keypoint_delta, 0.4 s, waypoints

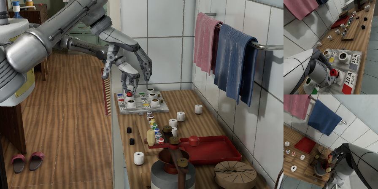R -47 323 1035, 0 100 0, 100 0 -4, 104, tips 9 -10 133, 25 112 135, 7 113 135, -11 113 131. L -60 644 1772, -1 100 0, -87 -1 49, 11, tips 15 -31 134, 17 -67 136, 7 -48 68, -11 -46 60. Base. Camera 1492, 0 35 94, 100 0 0

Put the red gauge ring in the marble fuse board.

R500500499 L499504500511501495493501505t501489497i501511497m500501501r500500500 B500499500
